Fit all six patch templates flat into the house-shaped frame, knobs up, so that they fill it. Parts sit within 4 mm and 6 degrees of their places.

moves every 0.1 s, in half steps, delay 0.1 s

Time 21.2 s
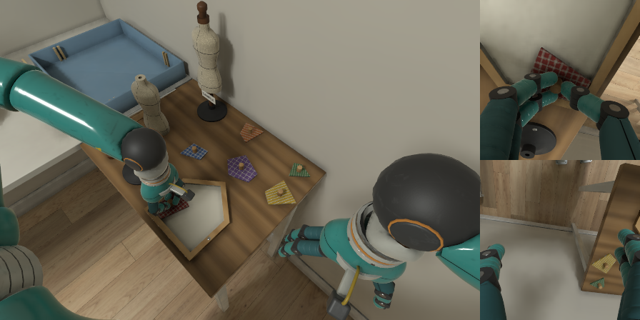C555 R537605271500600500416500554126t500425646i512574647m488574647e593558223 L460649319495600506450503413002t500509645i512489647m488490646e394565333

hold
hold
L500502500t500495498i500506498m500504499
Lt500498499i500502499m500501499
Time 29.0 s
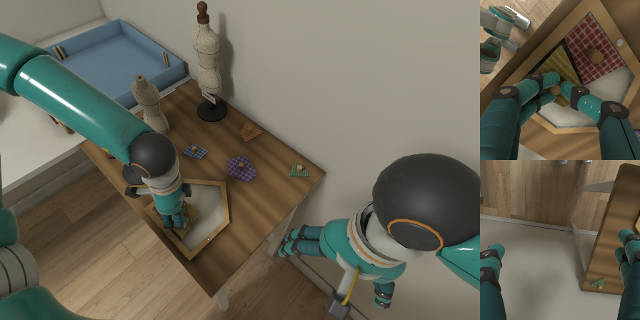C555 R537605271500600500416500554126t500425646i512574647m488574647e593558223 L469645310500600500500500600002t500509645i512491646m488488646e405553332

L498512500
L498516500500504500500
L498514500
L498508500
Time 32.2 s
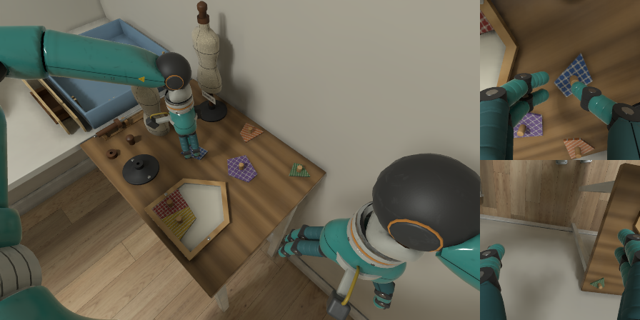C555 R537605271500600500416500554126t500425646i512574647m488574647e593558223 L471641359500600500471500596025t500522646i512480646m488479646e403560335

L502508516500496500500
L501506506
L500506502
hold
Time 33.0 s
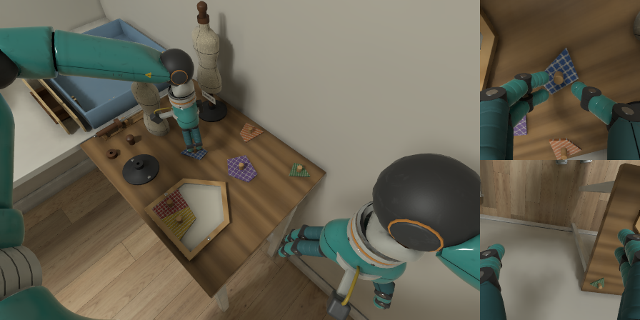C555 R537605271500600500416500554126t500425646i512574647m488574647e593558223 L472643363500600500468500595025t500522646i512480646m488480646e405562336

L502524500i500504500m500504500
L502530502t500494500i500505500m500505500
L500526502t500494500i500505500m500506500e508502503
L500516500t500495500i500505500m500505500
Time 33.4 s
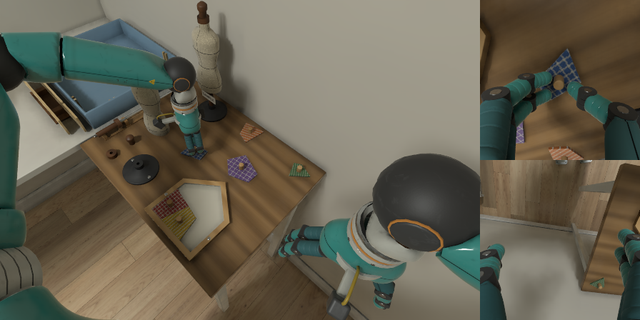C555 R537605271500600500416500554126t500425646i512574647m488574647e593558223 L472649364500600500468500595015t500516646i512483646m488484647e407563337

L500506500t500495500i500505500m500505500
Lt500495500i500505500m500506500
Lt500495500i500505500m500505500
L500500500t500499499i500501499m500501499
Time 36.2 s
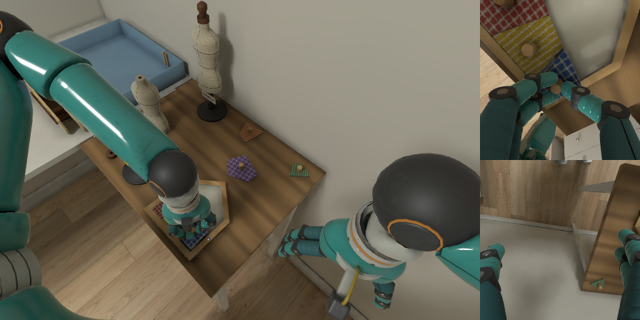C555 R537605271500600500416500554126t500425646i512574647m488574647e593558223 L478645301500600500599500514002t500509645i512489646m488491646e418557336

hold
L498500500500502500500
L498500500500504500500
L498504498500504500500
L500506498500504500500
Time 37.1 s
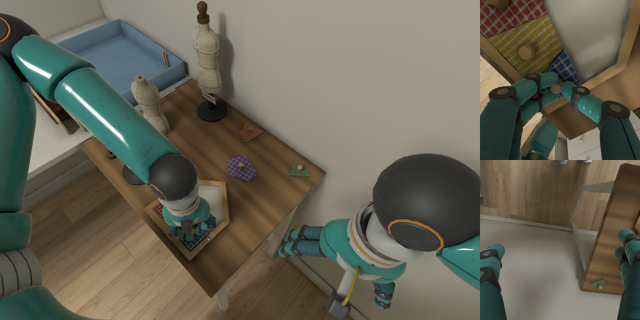C555 R537605271500600500416500554126t500425646i512574647m488574647e593558223 L478648301500600500599500511002t500509645i512489646m488491646e419558336

L500506500
L498504498
L496502498
hold
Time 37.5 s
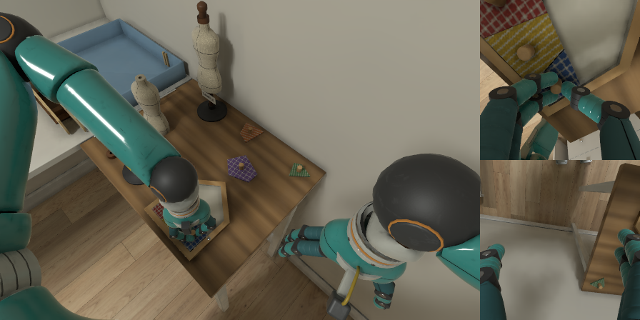C555 R537605271500600500416500554126t500425646i512574647m488574647e593558223 L477649301500600500599500511002t500509645i512489646m488491646e420558336

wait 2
L500502498t500496498i500503499m500503499
L500504498t500499500i500501500m500500501
Lt500502500i500498500m500498500
L498502500t500503500i500497500m500497500
L498494500t500504500i500496500m500496500
L500482500t500509500i500491500m500491500
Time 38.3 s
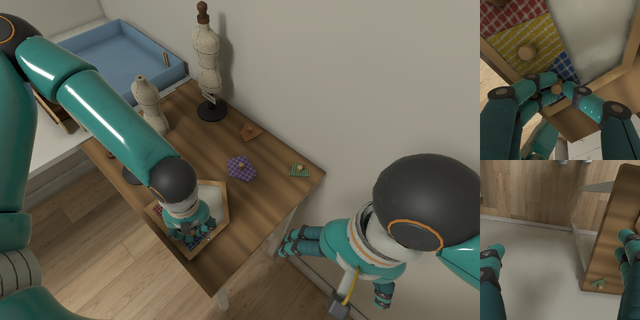C555 R537605271500600500416500554126t500425646i512574647m488574647e593558223 L477650301500600500599500511006t500512645i512488646m488490646e419558336

L502468500t500510500i500491500m500490500
L503460506500498500500t500507500i500494500m500493500
L508468519502488500500
L514480535502478498500
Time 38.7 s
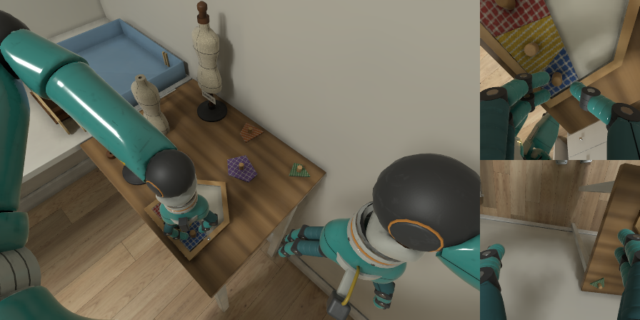C555 R537605271500600500416500554126t500425646i512574647m488574647e593558223 L477645301500600500599500511022t500520645i512480646m488481646e417555335

L523490556502466498500e492498497
L531498573500456498500e500502500
L536502584500448498500e506506503
L537502594502442498500
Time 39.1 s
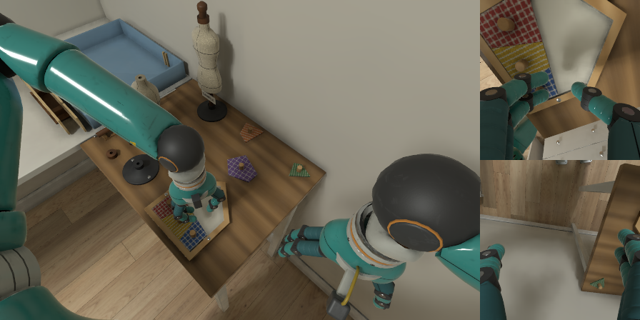C555 R537605271500600500416500554126t500425646i512574647m488574647e593558223 L482641312501600501593498536025t500522645i512479646m488480647e415555335

L539500596502442498500
L539500596502442498500
L539500596502440498500
L539500596500440496500e535506504
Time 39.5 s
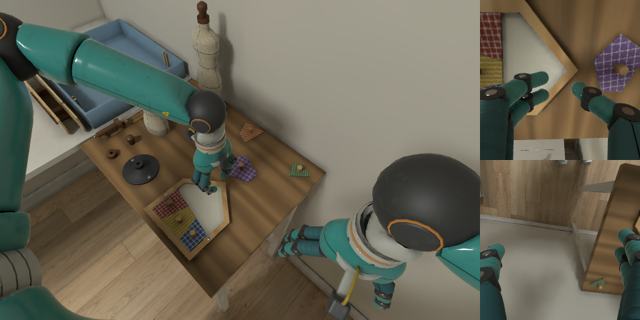C555 R537605271500600500416500554126t500425646i512574647m488574647e593558223 L491641333502600502569497572025t500522645i512479646m488480647e419558336

L539502596500442496500
L541500596502442496500
L541500594502440496500
L539500594502440496500
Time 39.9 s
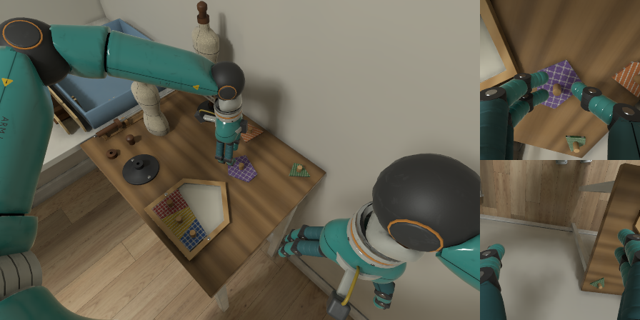C555 R537605271500600500416500554126t500425646i512574647m488574647e593558223 L499641352503600502536497593025t500522645i512479646m488480647e428561337

L537500594502444496500
L534502587500448496500
L528502571500456496500
L522504554502466498500
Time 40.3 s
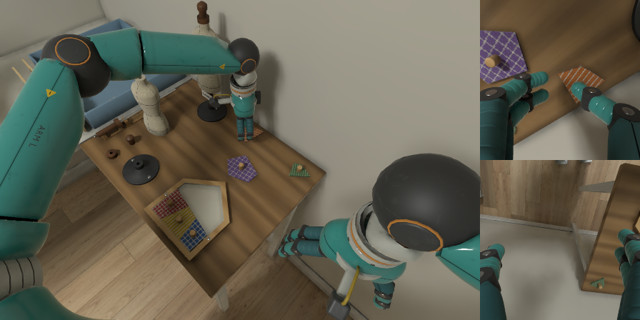C555 R537605271500600500416500554126t500425646i512574647m488574647e593558223 L508641372504600504493497600025t500522645i512479646m488480647e441567338

L514506535504480498500
L506510517504490498500
hold
L500504502
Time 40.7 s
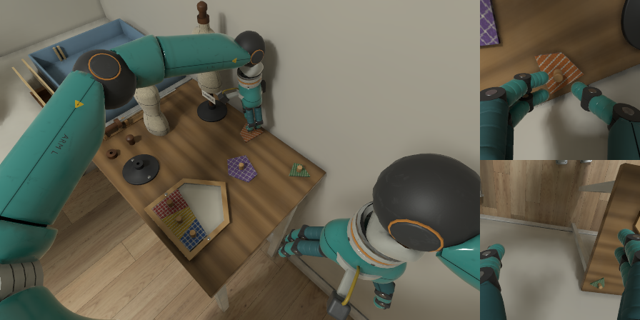C555 R537605271500600500416500554126t500425646i512574647m488574647e593558223 L513642382506600505471497596025t500522645i512479646m488480647e448572337

hold
L500502500
hold
hold
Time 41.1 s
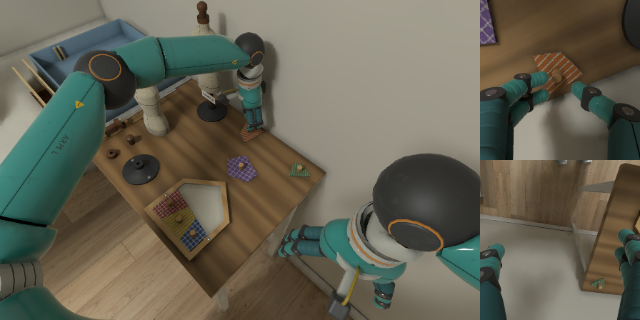C555 R537605271500600500416500554126t500425646i512574647m488574647e593558223 L513643382506600506470496595025t500522645i512479646m488480647e448572337

L500506500
L502514500t500496500i500503500m500504500
L502526500t500495500i500504500m500505500
L502530502i500504500
L502526500t500495500i500504500m500505500
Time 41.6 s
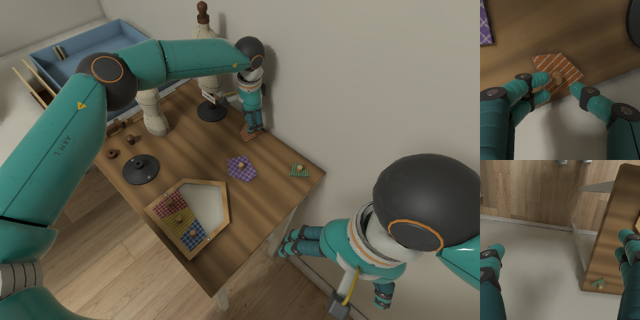C555 R537605271500600500416500554126t500425646i512574647m488574647e593558223 L513645382506600506470496595022t500520645i512480646m488481647e448574338

L500518500t500495500i500504500m500505500
Lt500495500i500504500m500505500
Lt500495500i500504500m500505500
Lt500495500i500504500m500505500
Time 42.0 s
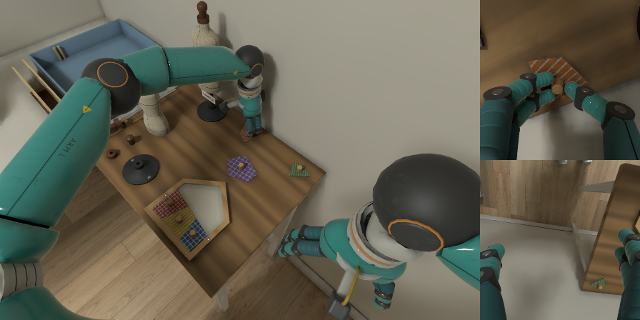C555 R537605271500600500416500554126t500425646i512574647m488574647e593558223 L513650382506600506470496595009t500513645i512485646m488488647e449576338

Lt500495500i500504500m500505500
L500498500t500499500i500501500m500501500
L500490500t500496498i500503499m500503498
L500478500t500493496i500505498m500505497
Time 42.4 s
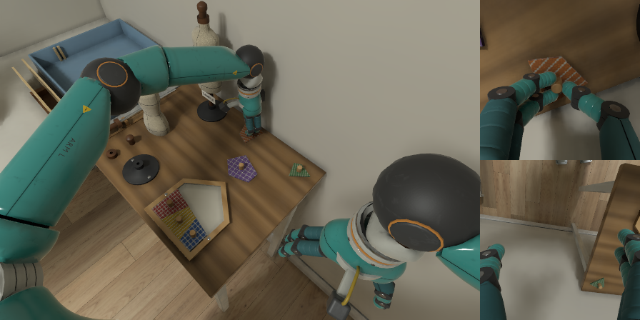C555 R537605271500600500416500554126t500425646i512574647m488574647e593558223 L513650382506600506470496595004t500511646i512488647m488490647e449576338

L500462498500502500500t500491496i500506497m500507497
L499454494500506500500t500493496m500505498
L496462484500520500500t500493497i500508497m500506498
L491478473500538500500m500505498e472474501
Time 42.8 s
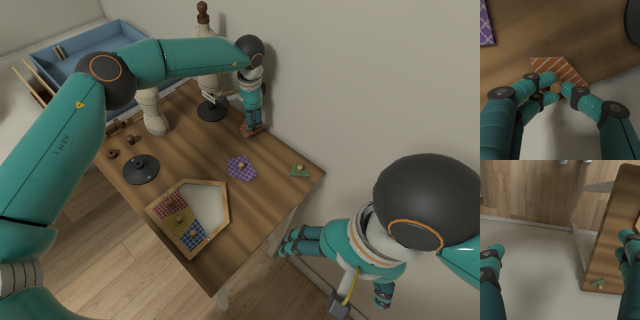C555 R537605271500600500416500554126t500425646i512574647m488574647e593558223 L513642382506600506472496596002t500509645i512488646m488492646e447572337

L483488460500562500500e458472503
L477496444500580500500
L474500435500592500500
L474500431498600500500
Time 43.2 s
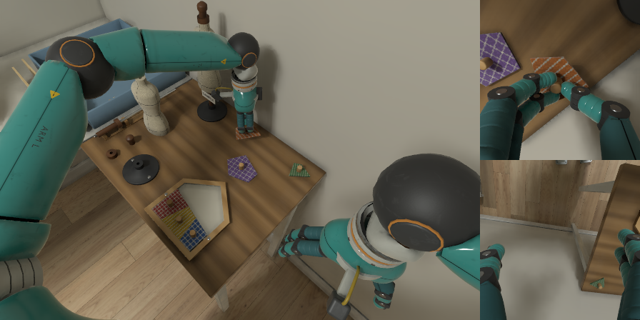C555 R537605271500600500416500554126t500425646i512574647m488574647e593558223 L509639373508600503516495599001t500509645i512488646m488493646e439567338

L472500429498602500500
L472500429500604500500
L474498429500604500500e466494500
L474498429500604502500
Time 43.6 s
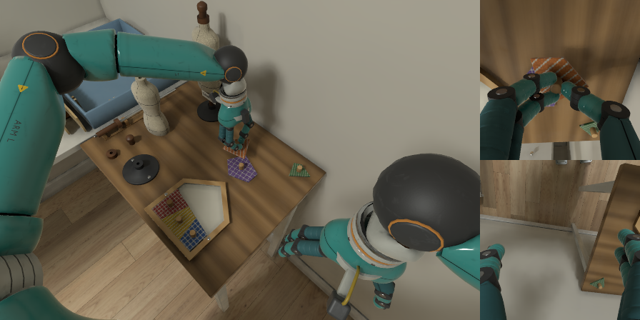C555 R537605271500600500416500554126t500425646i512574647m488574647e593558223 L503640357508600497580495560001t500509645i512488646m488493646e427566339

L474500429500602502500
L473502427498602500500
L473500427498604500500e482496498
L474500429500604500500
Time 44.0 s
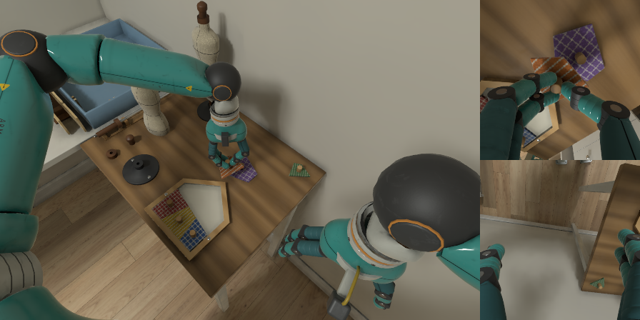C555 R537605271500600500416500554126t500425646i512574647m488574647e593558223 L497639341503600492599496486001t500509645i512488646m488493646e421566339

L473500427500604500500
L473500427500602502500
L474500431500600502500t500494498i500507497m500503499e498498500
L476500432498594500500t500495498i500506497m500502499e506494497
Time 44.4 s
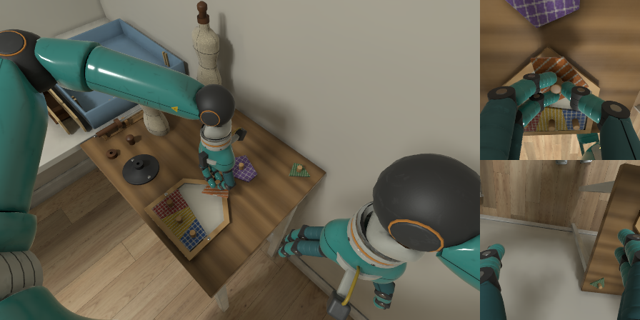C555 R537605271500600500416500554126t500425646i512574647m488574647e593558223 L490639326497600493560496420001t500509645i512488646m488493646e419565339

L479502444498578500500t500494497i500507497m500503499
L485508457500560500500t500493497
L491518473500538500500t500494498
L494528487498520500500t500495498i500506498m500502499
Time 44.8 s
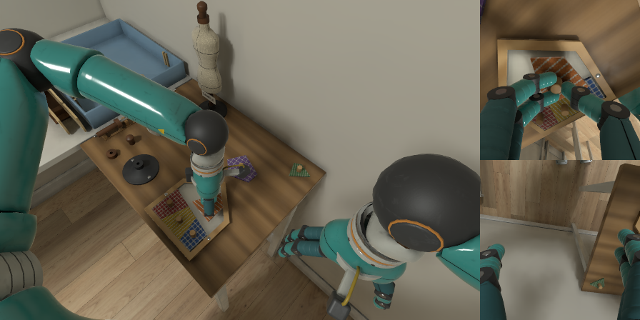C555 R537605271500600500416500554126t500425646i512574647m488574647e593558223 L486640313493600496505496400001t500509645i512488646m488492646e420565339

L498526496
L500516500
L500508500
hold
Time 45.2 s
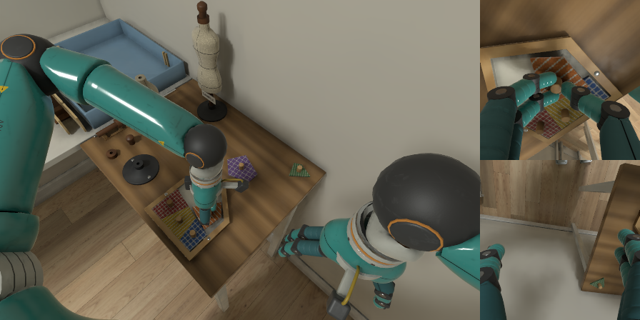C555 R537605271500600500416500554126t500425646i512574647m488574647e593558223 L485645312493600496495495400002t500509645i512488646m488492646e421568340

hold
hold
L502502500502496500500
L502506498502494500500
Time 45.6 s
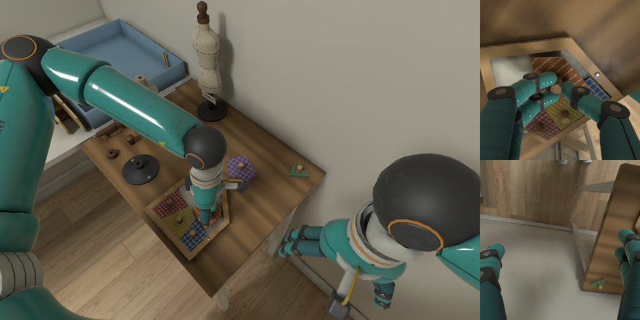C555 R537605271500600500416500554126t500425646i512574647m488574647e593558223 L485646312493600496496496400002t500509645i512488646m488492646e421568340

L502512498500492500500
L502514500500492500500
L500512500500494500500
L500510498
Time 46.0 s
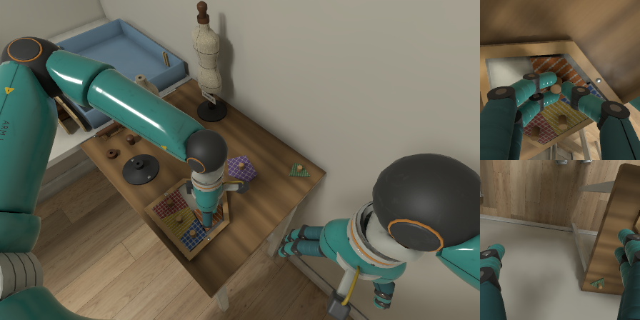C555 R537605271500600500416500554126t500425646i512574647m488574647e593558223 L485648311493600496502496400002t500509645i512488646m488492646e422569340

L502506496
L501502492
L503502490
L503502492
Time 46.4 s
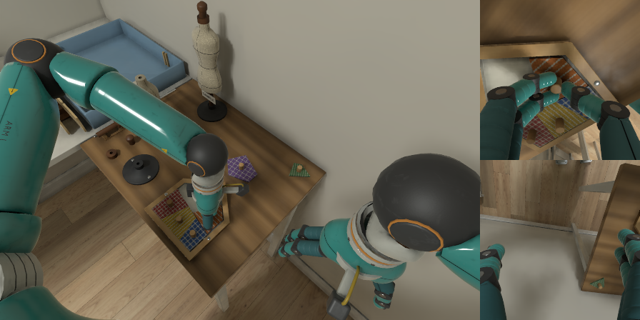C555 R537605271500600500416500554126t500425646i512574647m488574647e593558223 L485649310493600496502496400002t500509645i512488646m488492646e422570340

hold
L500500498
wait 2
L500502500t500496499i500505498m500501500
Lt500499500i500502500
Lt500501500i500499500m500499500
Lt500502500i500498500m500498500
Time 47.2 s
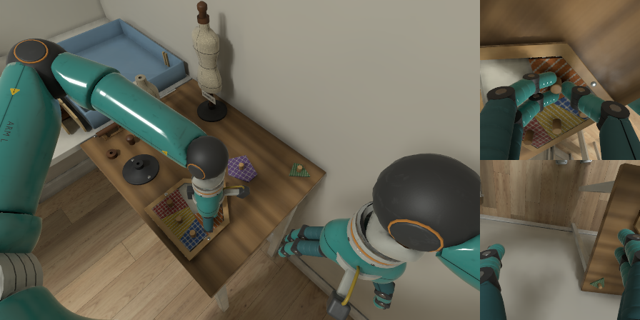C555 R537605271500600500416500554126t500425646i512574647m488574647e593558223 L486649309493600496502496400002t500509645i512488646m488492646e423570340

L500494500t500503500i500496500m500496500
L500484500t500504500i500495500m500495500
L502468500t500510500i500490500m500488500e495480495
L502460502500494500500t500509500i500493500m500490500e495476493
L509468507500480500500i500497500m500493500e497480494
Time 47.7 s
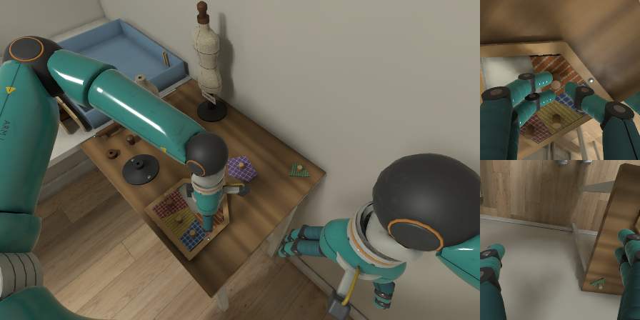C555 R537605271500600500416500554126t500425646i512574647m488574647e593558223 L486646309493600496502496400014t500515645i512482646m488486646e423568340

L518480512500464498500t500503500
L528492519502444498500
L537498524502426498500
L544500529500412498500e522494497
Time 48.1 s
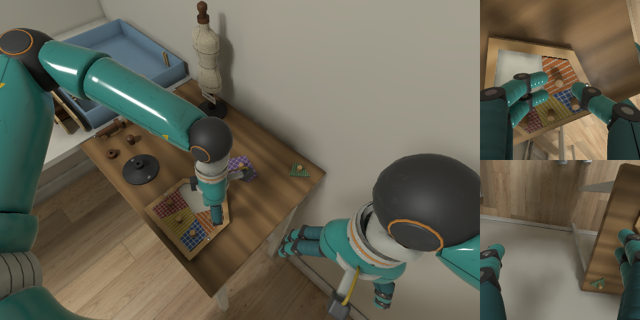C555 R537605271500600500416500554126t500425646i512574647m488574647e593558223 L490641312495600495529497404025t500522646i512478646m488479646e423565339

L548500531500404498500e524492497
L550500532502400498500e528494497
L550500532502398498500e532490494
L550500532502398498500
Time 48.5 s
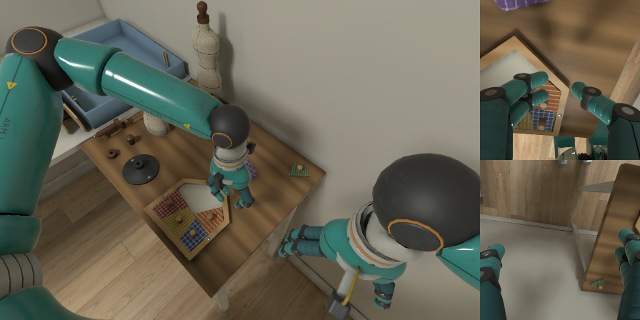C555 R537605271500600500416500554126t500425646i512574647m488574647e593558223 L500641318500600494584497446026t500522646i512479646m488479646e429564339

L550498530502400498500
L548502531500400498500
L548500533500398498500e541490489
L550500532500400500500e545488487
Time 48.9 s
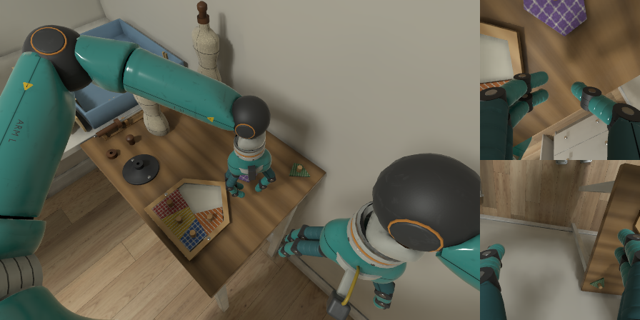C555 R537605271500600500416500554126t500425646i512574647m488574647e593558223 L511641325505600497598496520026t500522646i512479646m488479646e436563337

L550498530500400500500e549494486
L550500530500398498500e549494484
L550502532500398498500
L550500532498400498500
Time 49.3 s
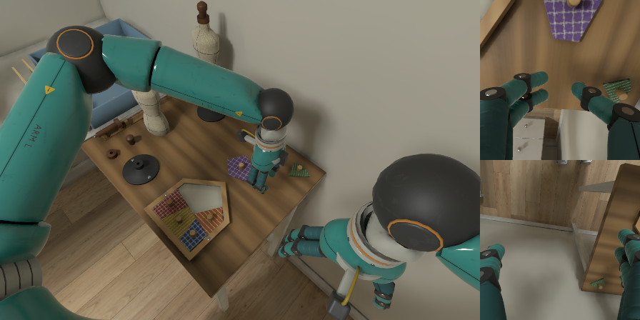C555 R537605271500600500416500554126t500425646i512574647m488574647e593558223 L521641331505600501564496577026t500522646i512479646m488479646e447561334

L550500530498400498500
L550500530498398498500
L550500532498400498500
L546502533498404498500
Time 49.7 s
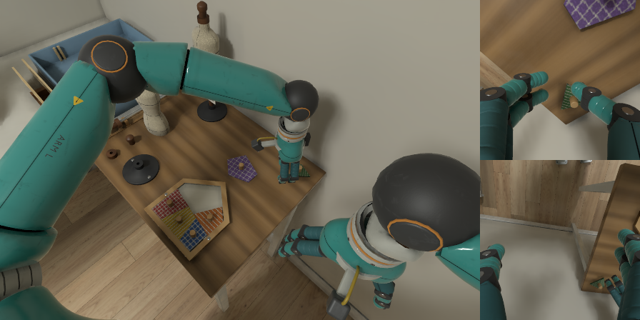C555 R537605271500600500416500554126t500425646i512574647m488574647e593558223 L534640339504600504483497599026t500522646i512479646m488479646e459562330

L544502529498410496500
L537502524498424496500
L528504517498442498500
L515506510498466498500
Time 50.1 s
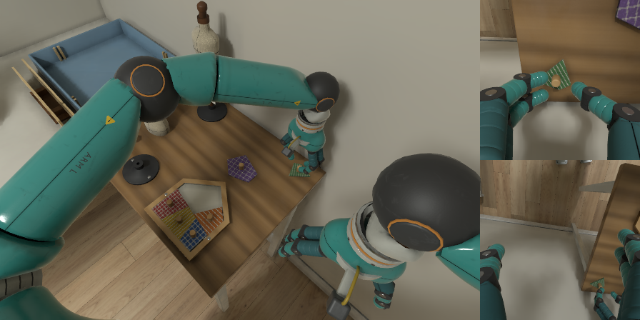C555 R537605271500600500416500554126t500425646i512574647m488574647e593558223 L543641345503600504426500567026t500522646i512479646m488479646e470567325

L507510505500484498500
L502508504
L502506502500498500500
hold
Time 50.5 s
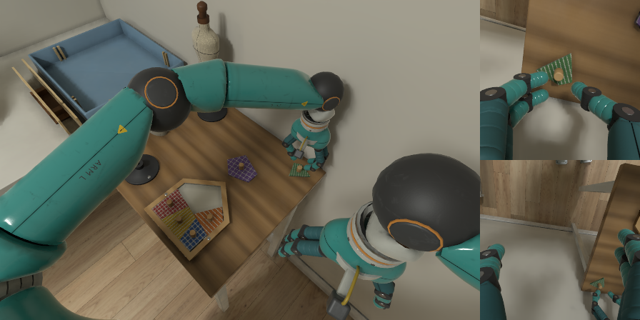C555 R537605271500600500416500554126t500425646i512574647m488574647e593558223 L545642347504600504416501554026t500522646i512479646m488479646e473570323

hold
hold
L498506498
L498514498t500496500i500504500m500503500
L498524500t500495500i500505500m500504500
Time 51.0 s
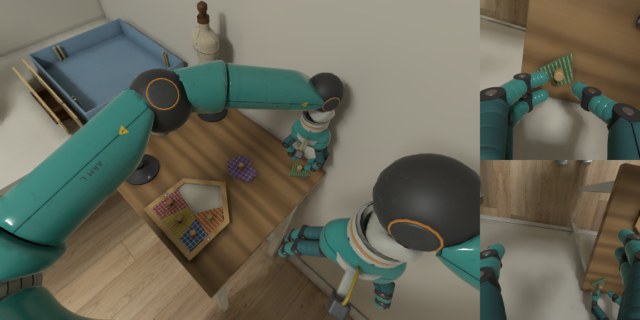C555 R537605271500600500416500554126t500425646i512574647m488574647e593558223 L546643347504600504415501553026t500522646i512479646m488479646e473570323

L498532498t500495500
L500528498t500495500i500505500m500504500e504508502
L502518500t500495500i500505500m500504500e504502498
Lt500495500i500505500m500504500
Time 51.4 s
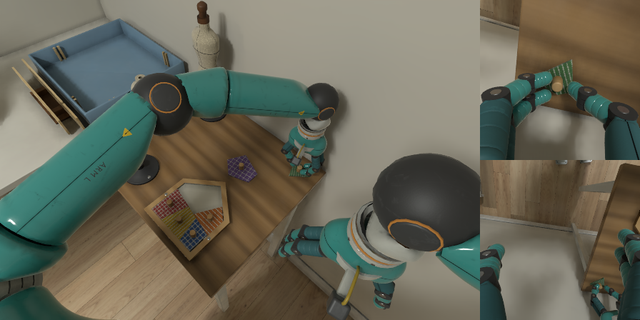C555 R537605271500600500416500554126t500425646i512574647m488574647e593558223 L545649346503600503415501553016t500516646i512484646m488483646e473573324

Lt500495500i500505500m500504500
Lt500495500i500505500m500504500
Lt500495500i500505500m500504500
L500498500t500500499i500505500m500499500
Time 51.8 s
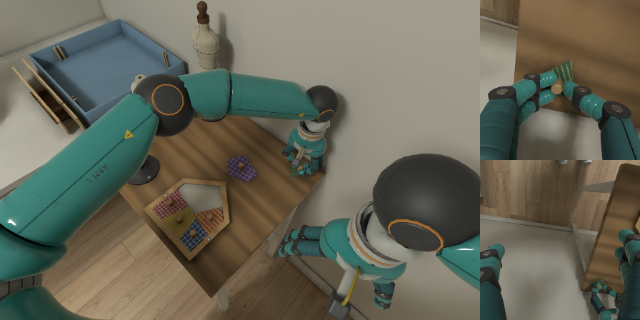C555 R537605271500600500416500554126t500425646i512574647m488574647e593558223 L545650347504600504415501553006t500511646i512489647m488487646e474573323

L500490500i500506500
L500478500t500495498i500502499m500503499
L498460500500502500500t500491497i500503498m500506498
L496452498500508500500i500501498m500507498
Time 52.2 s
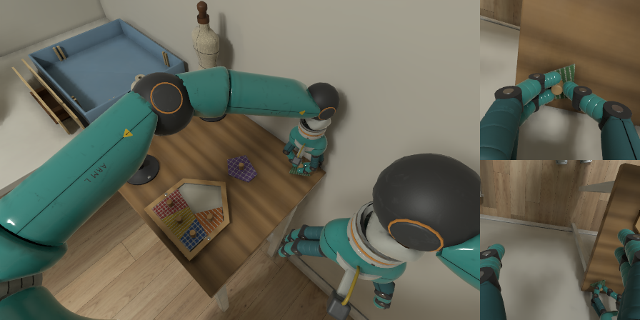C555 R537605271500600500416500554126t500425646i512574647m488574647e593558223 L545647347504600504415501553004t500511645i512493647m488486647e473571323

L488462497500524500500i500502499m500508498
L479480496500542500500i500502499m500508497
L467492492500566500500t500495498
L459496491500584500500
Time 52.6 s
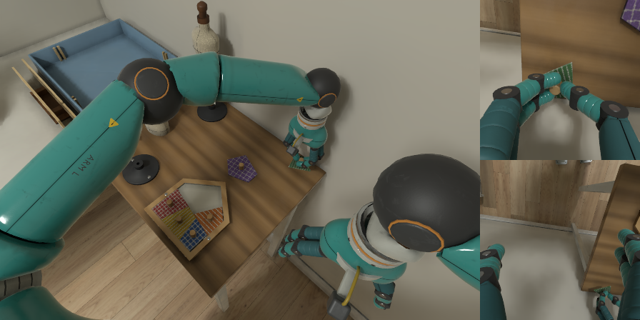C555 R537605271500600500416500554126t500425646i512574647m488574647e593558223 L543640346504600503426501568001t500508645i512493646m488486647e469566325

L452498489500596500500
L448500488500602500500t500493498m500509497
L448500488500606500500t500492497i500503499m500510497
L448502488500606500500m500510496
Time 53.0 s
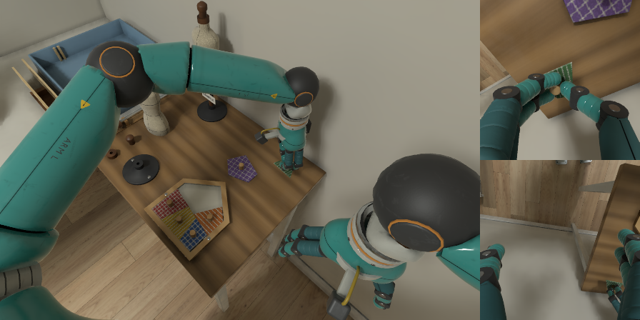C555 R537605271500600500416500554126t500425646i512574647m488574647e593558223 L533639344505600500487501599001t500508645i512493646m488487647e457564331

L448500488500606500500m500511496
L448500488500606502500e453498513
L448500488500608502500
L448500488500608500500
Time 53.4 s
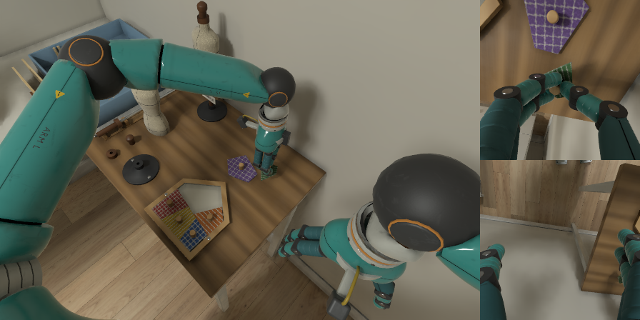C555 R537605271500600500416500554126t500425646i512574647m488574647e593558223 L521639341503600496562501578000t500508645i512494646m488487647e446565336

L446500488500606500500
L448500490500604500500
L448500488500606502500e460502507
L450500486500606502500e460500505
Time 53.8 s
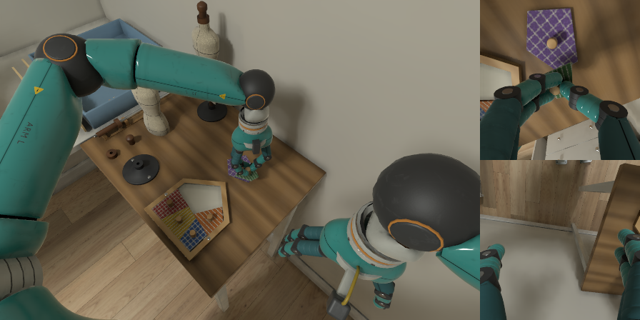C555 R537605271500600500416500554126t500425646i512574647m488574647e593558223 L509639338500600495600501509000t500508645i512494646m488487647e435567339

L448500486500606502500e460504505
L448502488500606500500e458502503
L448500488500606500500
L448498488500606500500
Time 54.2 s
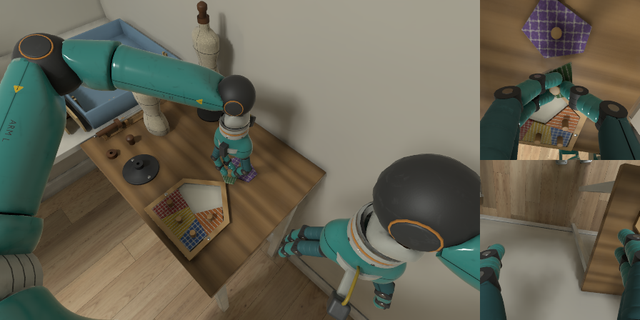C555 R537605271500600500416500554126t500425646i512574647m488574647e593558223 L498640336496600497576501435000t500508645i512494646m488487647e426567340

L448500486500606502500
L448500488500606502500i500501500m500512495
L448500488500606500500e449502494
L448500486500606500500e446498490
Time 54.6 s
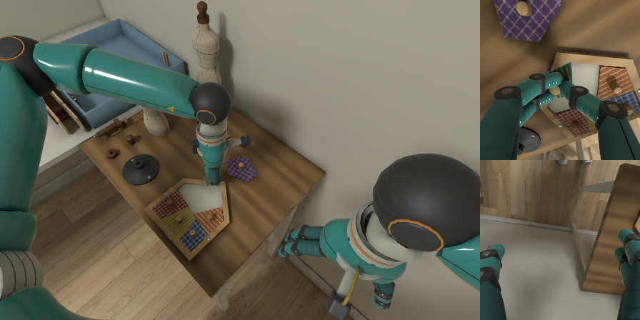C555 R537605271500600500416500554126t500425646i512574647m488574647e593558223 L486639333495600501505501400000t500508645i512494646m488487647e415568340

L450500486500606502500e446500490
L452500487500598502500e446502488
L459504491500584502500e450500488
L467508494500566502500
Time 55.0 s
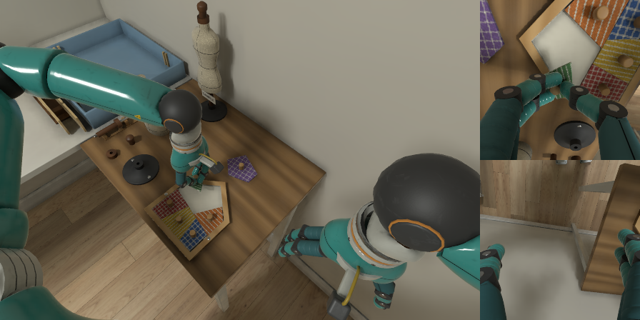C555 R537605271500600500416500554126t500425646i512574647m488574647e593558223 L475639330497600505434502425000t500508645i512494646m488487647e403568337

L481516496498542500500
L490526497498520500500
L496524498500508502500t500495498i500498500m500509496
L500516500
